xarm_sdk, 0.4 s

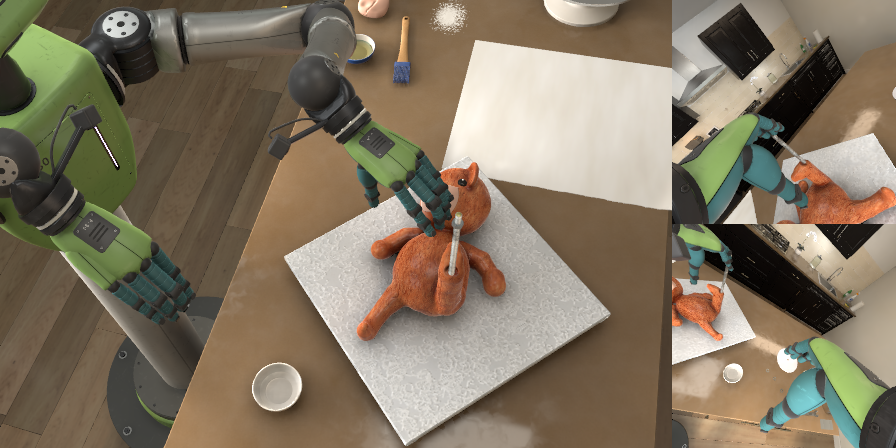R 445 -130 421, 0 0 -100, 100 8 0, 96, tips 15 -12 123, 21 106 124, 4 106 125, -13 107 122, -28 104 102. L 636 166 323, 34 -5 -94, -93 15 -34, 96, tips 15 12 123, 21 -104 125, 4 -106 125, -12 -107 122, -28 -104 102. Camera 917 -314 1183, -35 41 -84, 83 55 -8
right.set_servo_cartesian([444.5, -129.6, 421.3, -180.0, -0.1, 94.6])
right.set_gripper_position(850)
right.move_thumb(14.9, -12.0, 123.1)
right.move_index(21.1, 105.6, 124.2)
right.move_middle(3.9, 106.3, 125.3)
right.move_ring(-12.6, 106.7, 121.6)
right.move_little(-28.1, 104.4, 102.2)
left.set_servo_cartesian([636.4, 166.0, 322.6, -160.0, 0.4, -99.2])
left.set_gripper_position(850)
left.move_thumb(15.1, 12.3, 123.0)
left.move_index(20.9, -104.1, 124.8)
left.move_middle(3.9, -106.5, 125.3)
left.move_ring(-12.3, -107.0, 121.6)
left.move_little(-28.1, -104.4, 102.2)

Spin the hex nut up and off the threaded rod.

right.set_servo_cartesian([443.9, -127.9, 421.6, -180.0, 0.0, 94.7])
left.set_servo_cartesian([649.7, 190.8, 322.8, -160.0, 0.3, -99.2])
left.move_thumb(15.0, 11.9, 123.1)
left.move_index(20.9, -106.0, 124.2)
left.move_middle(3.8, -106.8, 125.0)
left.move_ring(-12.6, -106.9, 121.5)
left.move_little(-28.2, -104.3, 102.2)
